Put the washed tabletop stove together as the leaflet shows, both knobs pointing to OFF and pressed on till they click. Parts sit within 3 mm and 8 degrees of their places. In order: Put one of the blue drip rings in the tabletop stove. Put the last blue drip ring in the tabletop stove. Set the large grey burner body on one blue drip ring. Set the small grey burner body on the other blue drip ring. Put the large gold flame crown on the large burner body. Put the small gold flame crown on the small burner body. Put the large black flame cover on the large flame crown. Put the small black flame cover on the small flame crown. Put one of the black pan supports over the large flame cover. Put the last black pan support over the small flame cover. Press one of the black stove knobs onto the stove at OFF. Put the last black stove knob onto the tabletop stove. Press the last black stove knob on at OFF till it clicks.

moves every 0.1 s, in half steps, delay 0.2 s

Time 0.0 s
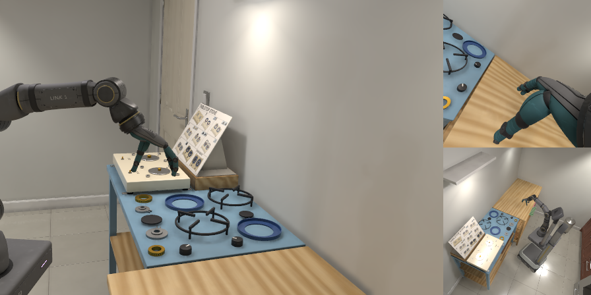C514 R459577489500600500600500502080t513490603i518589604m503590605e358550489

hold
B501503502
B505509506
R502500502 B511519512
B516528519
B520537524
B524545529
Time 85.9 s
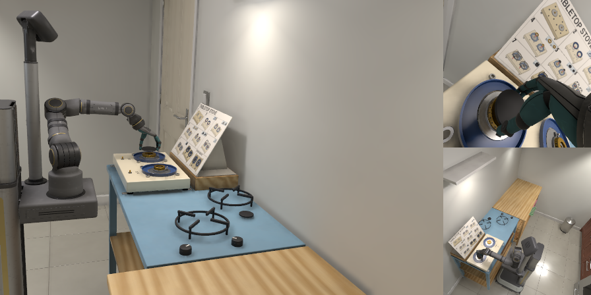C514 R417625725500600500598500521068t513497605i518578606m504578605e321578683

R504520497
R502514498
R502512498
R502508500t502511502i499492500
hold
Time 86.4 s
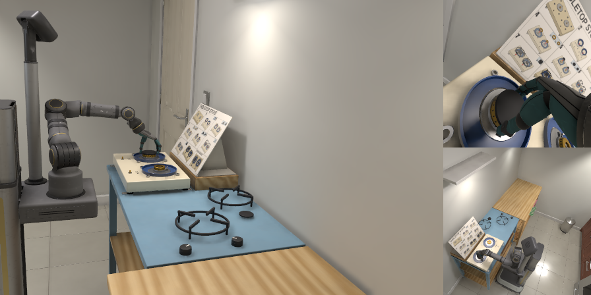C514 R417629724501600499598499521068t513497605i518578606m504578605e321579684

hold
hold
R502504498t500506501i500496501m500498500
Rt499500500i501500500m501500500
Rt500499500i500501500m500501500
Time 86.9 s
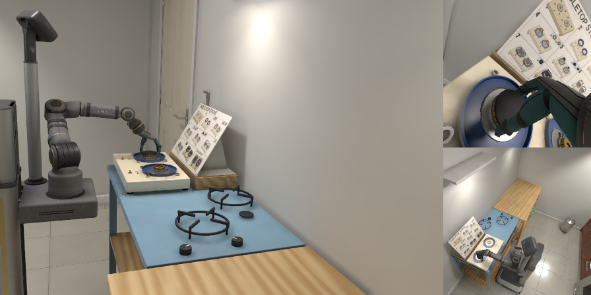C514 R417629725502600500598499521069t514497605i517578606m504578606e321579684

Rt500499500i500502500m500502500
Rt500499500i500503500m500503500
Rt500498500i500503500m500503500
Rt500496499i500506500m500508500
Rt499496499i500507499
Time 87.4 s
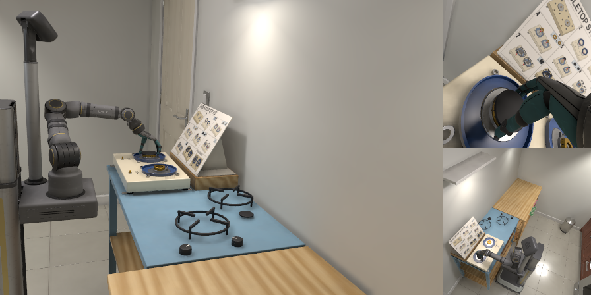C514 R417630725501600499598499521075t514493604i518581606m504581606e321579684

Ri500508498
Rt499500500
R502486498i500501500
R503464495i500498501
R511436482t500501501
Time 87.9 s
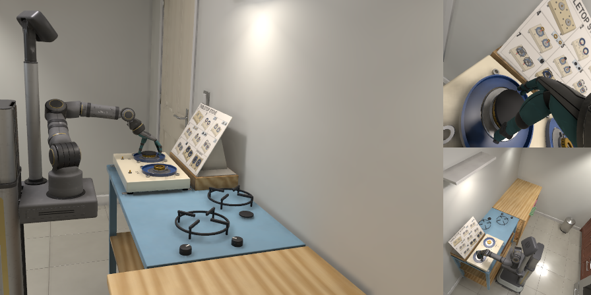C514 R417630724501600499598499521080t513490604i518590604m504588606e321579684

R528412455t500506502i500496502m500498500
R549410424t500501500i500499500m499500499e527458478
R571428394t500505501i500497501m500498500e541452476
R591456381t500499500i500499500m500499500
R609480378i500499500
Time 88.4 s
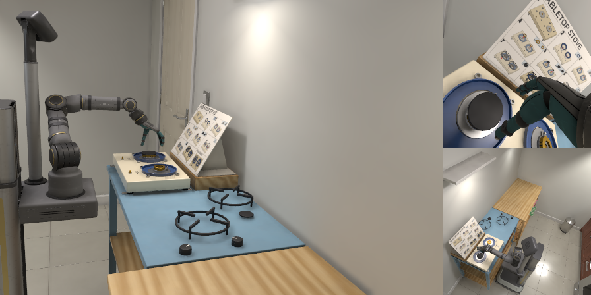C514 R424614714501600499598499521080t513494605i518586605m503587605e325572680

R615496379t500499500m500498500
R610502376
R597504366m499500500
R583504356t500505501i500502499m500499500
R572506347t500502500i500504499m500498500e572462440
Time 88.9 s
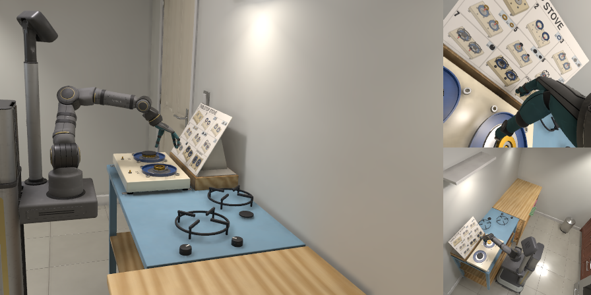C514 R446612688500600499598500521077t513494605i517582606m504585605e343561673

R563506343m500499500
R567508354t500503501i500501500m500498500
R582508376t500500499i500499500e593494457
R604506403t500501500i500498500m500498500e613520487
R630510436t500500499i500500499e637550511
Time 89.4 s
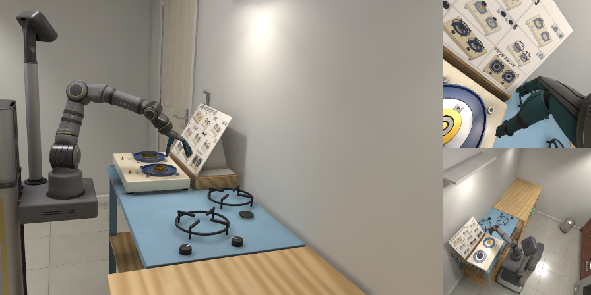C514 R460614657500600500598500521072t513498605i517583606m503583605e359555660

R647516469m500499500
R651522505502500500500m500499500
R638524529
R609520538t500504501i500505499m500499500
R576516535502500500500t499500500i501508498
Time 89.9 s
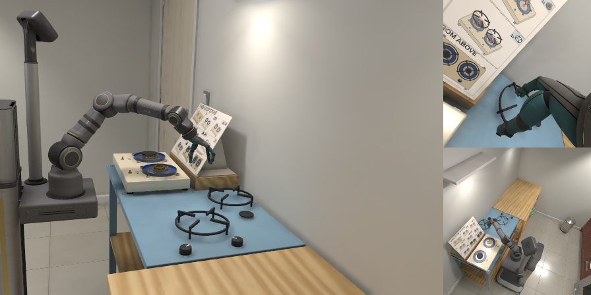C514 R489616651500600499598500521070t513498604i517579607m503581605e388569661

R542510524t500499500i501502499
R519506515
hold
Rt500502500i500501500m500499500
Rt500508501i499498501m500497500
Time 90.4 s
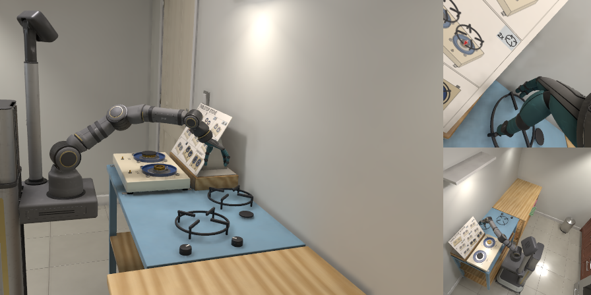C514 R499618655500600500598500521071t513498605i518582606m503581605e397577659

Rt500499500i500502500m500501500
Ri500499499
Rt500496499i500501499m500502500
R498500500
Ri500499500
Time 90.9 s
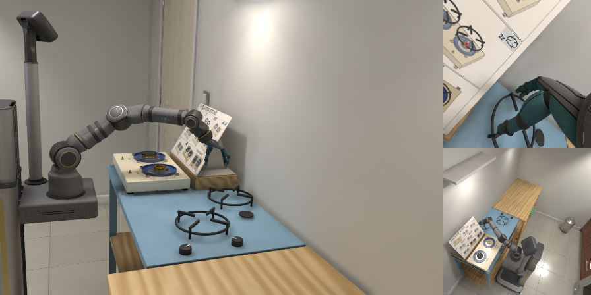C514 R499618656500600500598500521070t513498605i518582606m503581605e397577659

Ri500498500
hold
hold
B500499500
B500491500
B500479500
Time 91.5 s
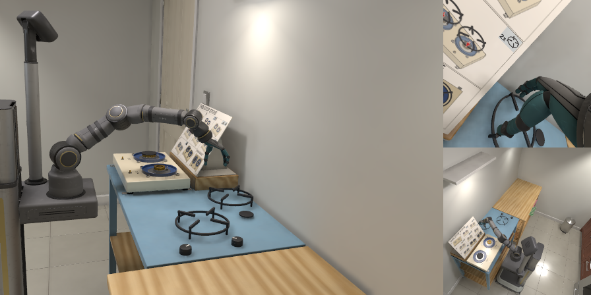C514 R498618656500600500598500521070t513498604i518581606m503581605e396577659

B500466500
B500454501
B501445501
B501439500
B501436500
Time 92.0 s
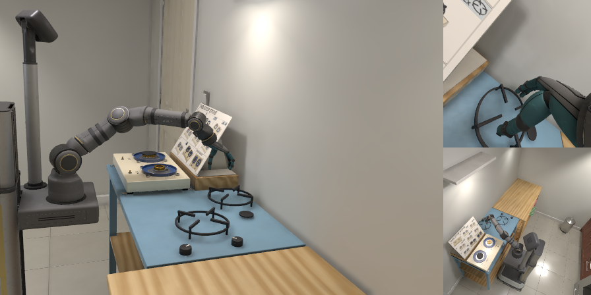C514 R505618638500600500598500521070t513498604i518581606m503581605e404577641

B500436501
B500440501
B500446501
B501454500
B501465500
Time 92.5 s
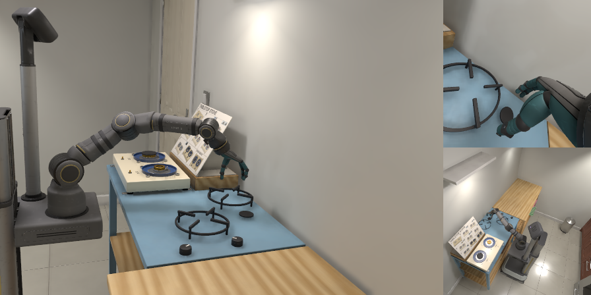C514 R518618608500600500598500521070t513498604i518581606m503581605e415577612

B500478500
hold
hold
R499498504
hold
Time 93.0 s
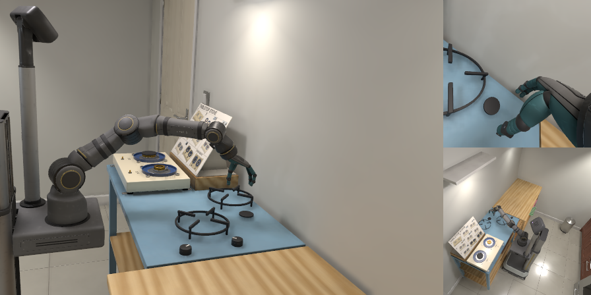C514 R521618599500600500598500521070t513498604i518581606m503581605e419577602

hold
hold
R500502500
R506514501
R513530504
R521554507
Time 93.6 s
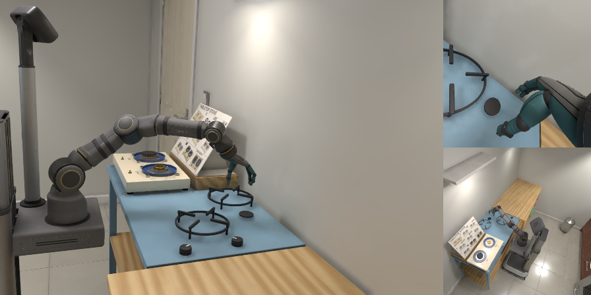C514 R521618599500600500598500521070t513498604i518581606m503581605e419577602

R530576512
R536592513
R537596515
R532582511
R524562509
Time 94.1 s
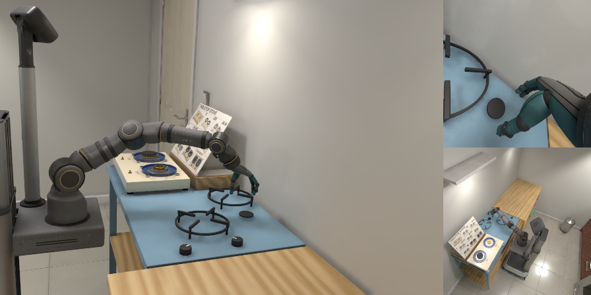C514 R527632601500600500598500521070t513498604i518581605m503581605e425585602

R513536504
hold
hold
hold
hold
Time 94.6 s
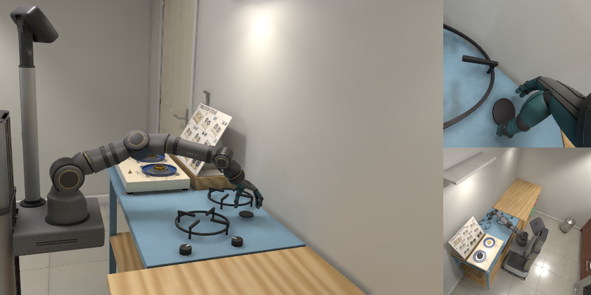C514 R531642603500600500598500521070t513498604i518581605m503581605e428590601

hold
hold
hold
R502498498
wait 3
R500516498
R499532496500502500500
R499542496
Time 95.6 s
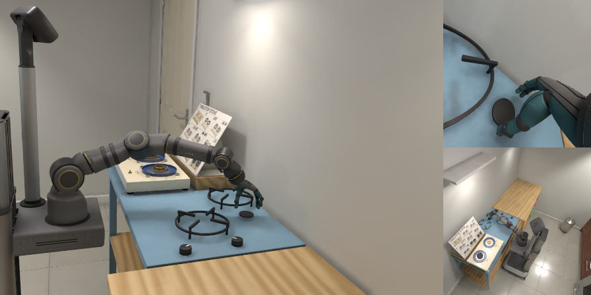C514 R531642602500600500598500521070t513498604i518581605m503581605e428590601

R500538498t500502500i500498500m500498500
R500526498t500505501m500499500
R500516500t500501500m500498500
hold
hold
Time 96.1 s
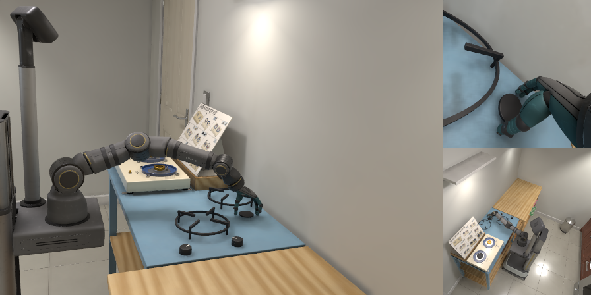C514 R531649602500600500598500520066t513501605i518579606m503580605e428592602

hold
Rt500505500i500496500m500495500
Rt500506500
Ri500496500m500495500
Rt500505500i500496500m500495500
R500500498t500505500i500496500m500495500
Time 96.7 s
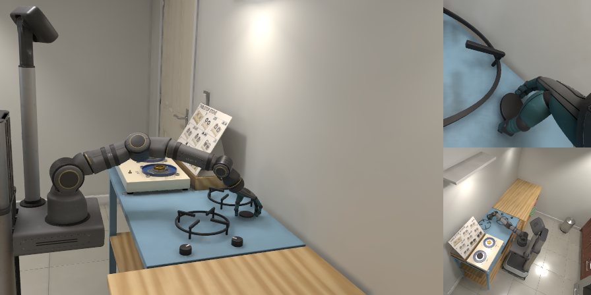C514 R531650602500600500598500520059t513504604i518575605m503576605e428592602

Rt500505500i500496500m500495500
Rt500499500i500496500m500495500
Rt500501500i500500499m500500501
Rt500506500i500498500m500499500
Rt500513500i500496500m500498500
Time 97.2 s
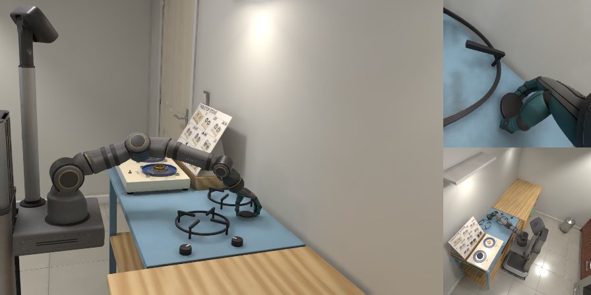C514 R531650602500600500598500520053t513506604i518571605m503571605e428592602

Rt501515499i500493500m500497499
Rt501513499i500492500m500496499
Ri500491500m500495500
Rm500495500
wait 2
R500478500
R498450500e494490503
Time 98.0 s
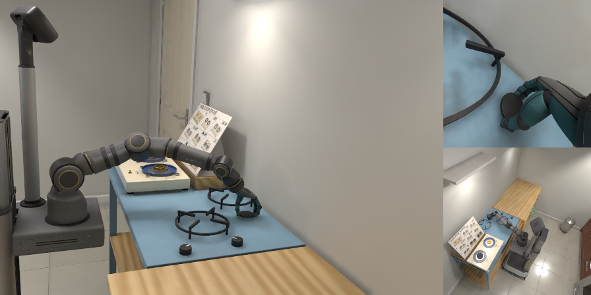C514 R531650602500600500598500520050t513509605i518571606m503572605e428592602

R487412508
R469392523
R437404548
R404434571
R378466590
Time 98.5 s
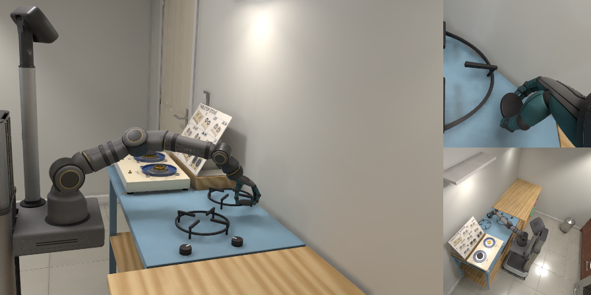C514 R526634605501600500598499520050t513509605i518571606m503572605e423584605

R369482595e374428564
R365490598e373442554
R365492598e375454541
R367492597e375462531
R367492597e378472525
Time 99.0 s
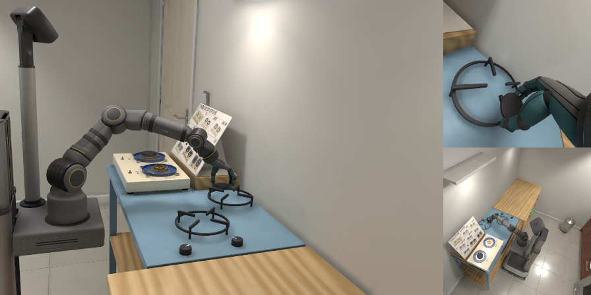C514 R500629625501600500598499520050t513509605i518571606m503571605e398569617

R368492599e380484521
R368490599e379496519
R368490599e381508518
R367490597e383518516
R367490597e387528513
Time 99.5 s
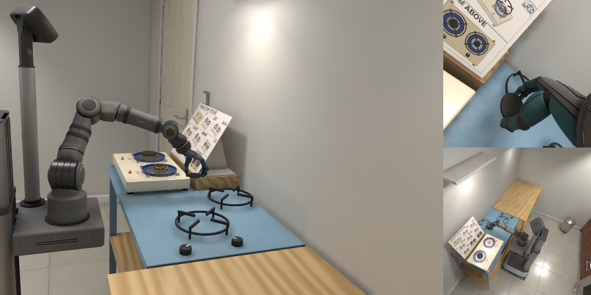C514 R473627646501600500598499520050t513509605i518571606m503571605e372566622

R367490597e394536508
R373490596e404540507
R380490589e415540503
R404492571500498500500e436534502
R429494553
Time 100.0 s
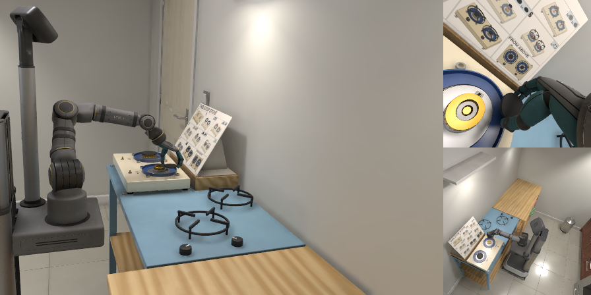C514 R446625667500600500598500520050t513509605i518571606m503571605e350573624

R460496530
R482498513500500502500
hold
hold
hold
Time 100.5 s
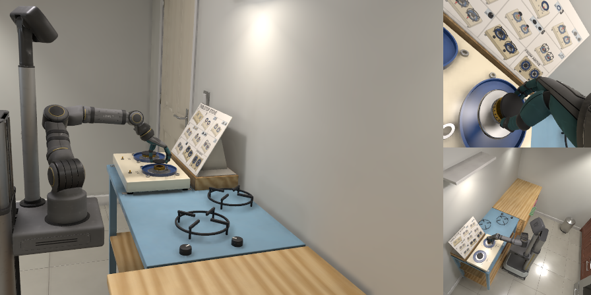C514 R436625674500600500598500521050t513509605i518571606m503571605e345576624

hold
hold
R504498499
hold
hold
R504500497
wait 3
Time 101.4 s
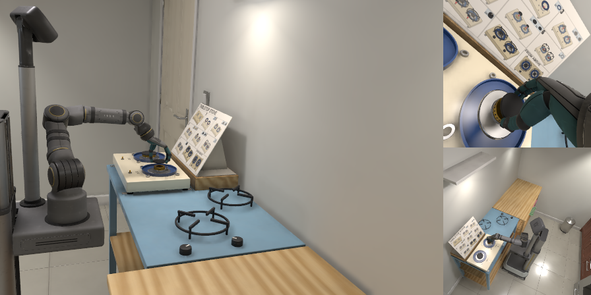C514 R436625674500600500598500521050t513509605i518571606m503571605e345576624

R502510500502500500500
R504518501
R504522501
R504520501
R502516500
R502512498
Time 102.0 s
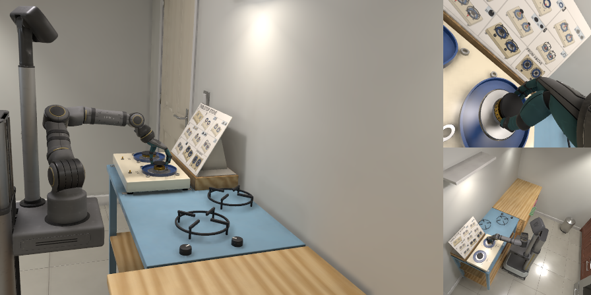C514 R437628674500600501598500521050t513509605i518571606m503571605e345576625

R502508498
hold
hold
Rt500510499i499494499m501496499
Rt500503500i500498500m500499500
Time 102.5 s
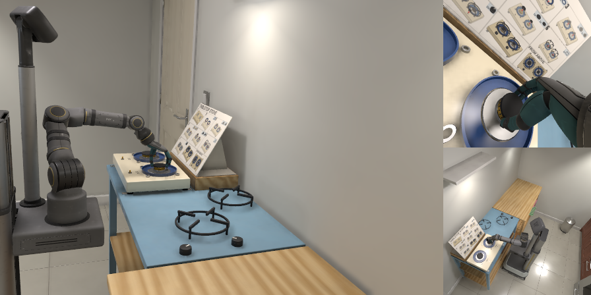C514 R437629674501600501598499521050t513509605i518571606m503571605e345577625

Rt500499500i500501500m500501500
Rt500499500i500502500m500502500
R502502498500500502500t500499500i500502500m500502500
Rt500498500i500503500m500503500
Rt500494500i500507500m500506500
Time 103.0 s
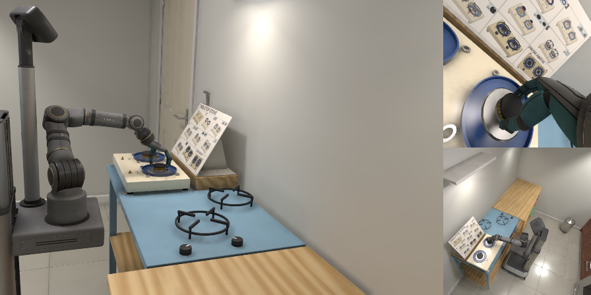C514 R437629674501600501598499521053t513506605i518572605m504573605e345577625

Rt500494500i500509500m500505500
Ri500508500
hold
R502496500i500499500
R502480500i500497500
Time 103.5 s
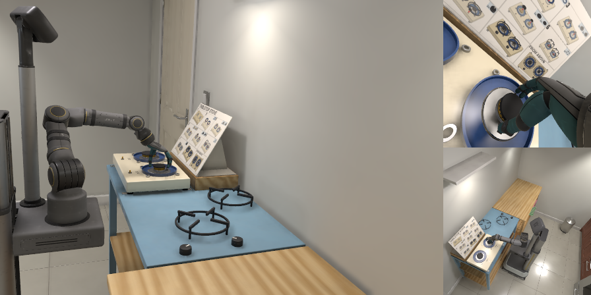C514 R437630674500600501598500521067t513500605i518582605m504579605e345576625

R503460495
R509432482500502500500
R516418461500506500500t500499500i500501500m500501500
R531438424500512500500
R548474389500518500500t500498500i500502500m500502500e503480481
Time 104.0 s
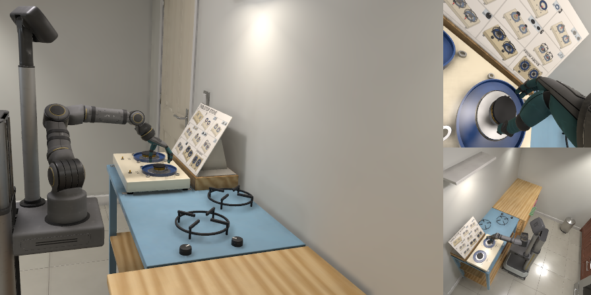C514 R438620672500600501598499520066t513500605i518579605m504579605e346574623

R567506372500524500500
R584522374498528500500m500502500
R597528380498530500500t500499500
R606530385498530500500t500499500i500501500
R605530383500530500500m500501500
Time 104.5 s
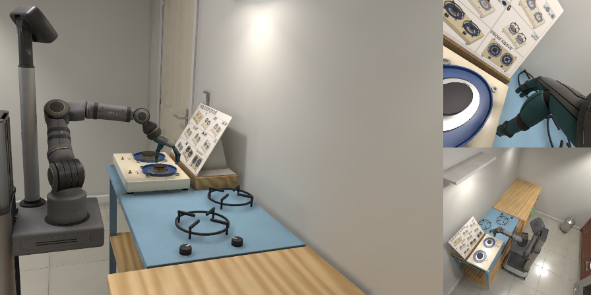C514 R451620648500600501600500503071t513498605i518581605m503581605e350570621

R601528377500528500500t500499500i499502500m500501500
R589526371500528500500
R578526363498526498500t500499500i500501500m500502500e577490498
R561524357498526498500t500499500e566488492
R540524350498524498500t500499500i500501500e554484482
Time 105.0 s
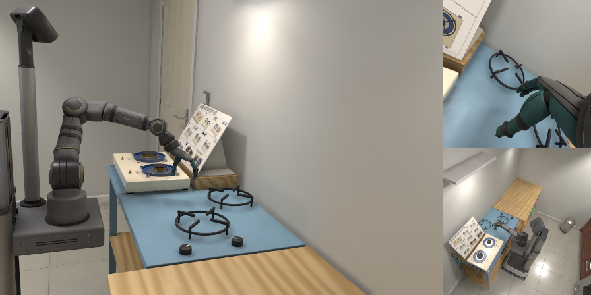C514 R471626622500600501598501483074t513496604i518583605m503583606e368567623

R511524347500522500500t500499500e536476470
R491524348500520500500t500499500
R489524352500518500500
R499524365500518500500
R511520389498514500500
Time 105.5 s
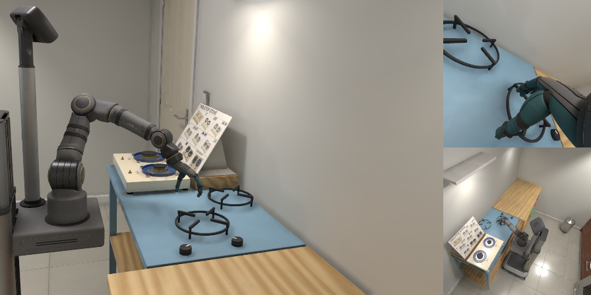C514 R474631591500600501595500467077t512494604i518584605m503584606e376561616

R516516421498510500500
R513508455
hold
R503500493
hold
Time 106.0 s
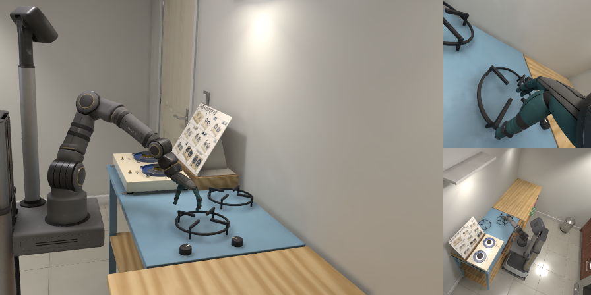C514 R476634575500600500592500461077t512494604i518584605m503584606e383559610

hold
hold
hold
R500502500
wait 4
Ri499501500m500495499
Rt500498500i498502500m500476494
Rt500496499i496504499m501459477
